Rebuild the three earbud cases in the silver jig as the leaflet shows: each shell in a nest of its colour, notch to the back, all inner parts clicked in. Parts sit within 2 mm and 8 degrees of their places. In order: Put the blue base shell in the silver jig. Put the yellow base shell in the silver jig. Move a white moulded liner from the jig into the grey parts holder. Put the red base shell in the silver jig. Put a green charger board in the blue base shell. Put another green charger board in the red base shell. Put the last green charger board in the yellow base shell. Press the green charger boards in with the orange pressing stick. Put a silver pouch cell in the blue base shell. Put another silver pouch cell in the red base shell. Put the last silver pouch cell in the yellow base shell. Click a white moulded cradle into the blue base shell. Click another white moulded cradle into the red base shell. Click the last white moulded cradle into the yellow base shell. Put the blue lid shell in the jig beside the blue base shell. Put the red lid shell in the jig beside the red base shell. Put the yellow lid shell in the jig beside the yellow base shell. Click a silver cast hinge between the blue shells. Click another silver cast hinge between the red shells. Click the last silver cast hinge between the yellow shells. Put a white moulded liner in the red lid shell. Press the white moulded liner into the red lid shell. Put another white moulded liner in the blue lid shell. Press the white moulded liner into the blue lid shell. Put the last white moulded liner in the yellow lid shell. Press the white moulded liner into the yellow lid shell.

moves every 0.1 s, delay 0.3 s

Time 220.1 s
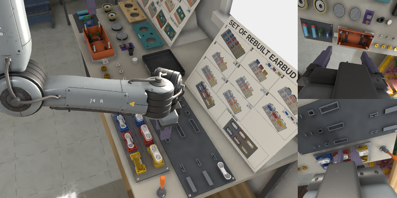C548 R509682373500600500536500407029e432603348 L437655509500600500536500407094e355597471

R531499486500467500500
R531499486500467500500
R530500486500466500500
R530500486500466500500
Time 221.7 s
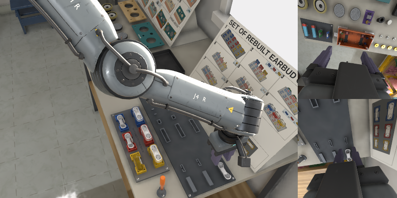C548 R550690354499600500593500536029e485584339 L437655509500600500536500407094e355597471

R500505500
R500510500
R500510500
R500508500
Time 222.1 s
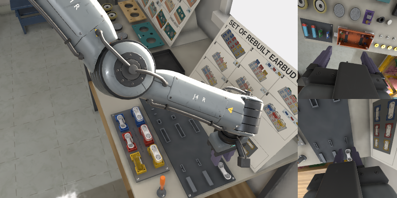C548 R550690354500600500593500536029e485584339 L437655509500600500536500407094e355597471

hold
hold
R500500500
R500500500500500499486
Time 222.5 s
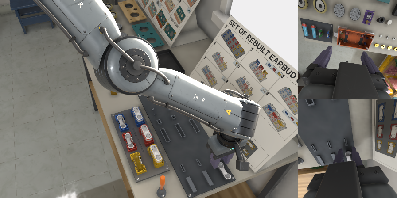C548 R550694354500600500593500536029e486585342 L437655509500600500536500407094e355597471

hold
hold
hold
hold
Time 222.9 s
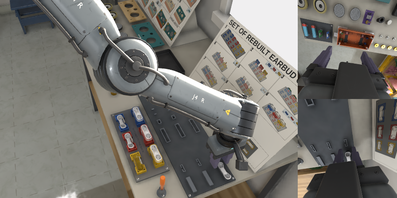C548 R550694354500600500593500536029e486585342 L437655509500600500536500407094e355597471

hold
R495488501500500500497
R488477502500500500497
R472478501499500501497
R457485504500501501497e462507471
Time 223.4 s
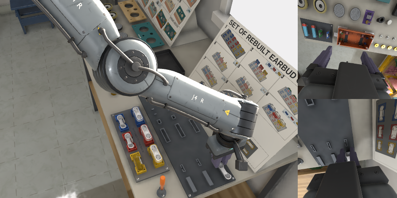C548 R550694354500600500593499536018e486585342 L437655509500600500536500407094e355597471

R449493506500501500497e457507473
R447499506500501500497
R448501506500500501497
R448500506500500501497
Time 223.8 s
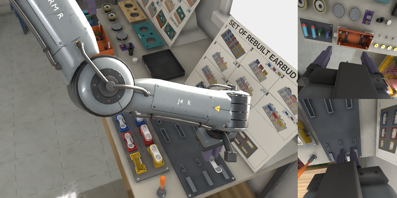C548 R538685355500600500593500536018e473587330 L437655509500600500536500407094e355597470

R447500506501501500497
R447501506501501500497
R450501505e468493486
R454502506500500500497
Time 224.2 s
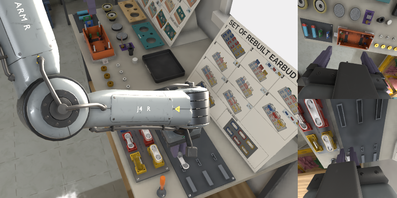C548 R515685358500600499594500535018e457587319 L437655509500600500536500407094e355597471

R462506505500501500497
R473510503500501501497
R486514502500500501497
R495516501500500500497
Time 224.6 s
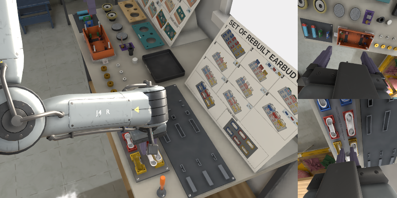C548 R493685360501600500594500534018e442583312 L437655509500600500536500407094e355597470

R499510500500500500497
R500503500500500500497
R500500500500500500497
R500500500500500500497
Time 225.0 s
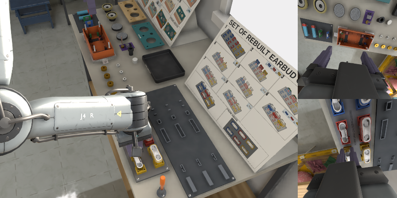C548 R485691361500600500594500533018e438583312 L437655509500600500536500407094e355597471

R500500500500500500497
R500500499500500500497
R500500499500500500497
R500500500500500500497
R500500500500500500497
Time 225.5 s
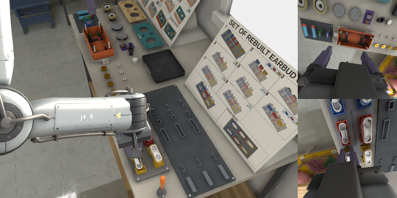C548 R485692361500600500594500533018e438584312 L437655509500600500536500407094e355597471

R500500500500500500497
R501501500500500500497
R501503501500500500497
R501504501500500500497
R500504501500500500497
R500503500500500500497
R500502500500500500505
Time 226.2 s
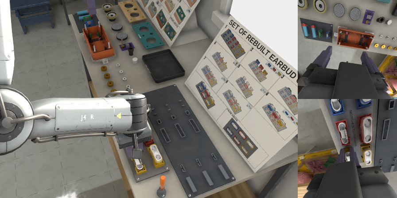C548 R485692361500600500594500533018e438584313 L437655509500600500536500407094e355597471

hold
hold
hold
hold
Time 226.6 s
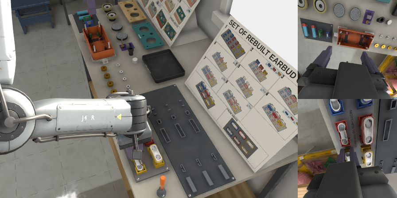C548 R485694361500600499594500533018e439584313 L437655509500600500536500407094e355597471

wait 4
R500500499
hold
hold
hold
R500497500500498500500
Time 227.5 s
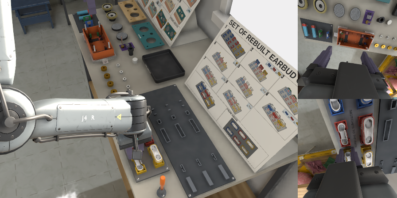C548 R485694361500600500594500533023e439584313 L437655509500600500536500407094e355597471

R499495500500497500500
R495494497
R491495493
R493498487
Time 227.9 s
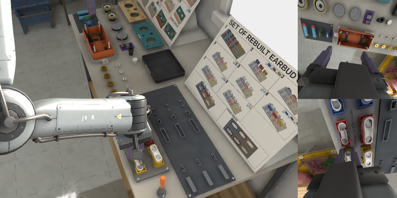C548 R485693361500600500594500535023e439584313 L437655509500600500536500407094e355597471

R498500484
R502503481
R503504483500500500500
R503505492
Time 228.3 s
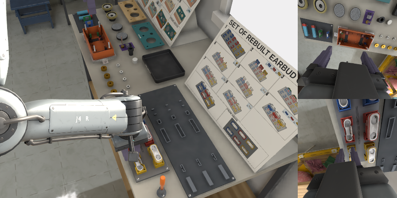C548 R483691358500600500593500536023e438581310 L437655510500600500536500407094e355597471

R501506498
R500507501
R499507500
R499507500
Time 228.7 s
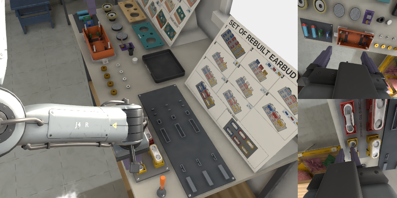C548 R484693352500600500593500536023e438579308 L437655509500600500536500407094e355597471

hold
hold
R499500501
R499494501
R500485501
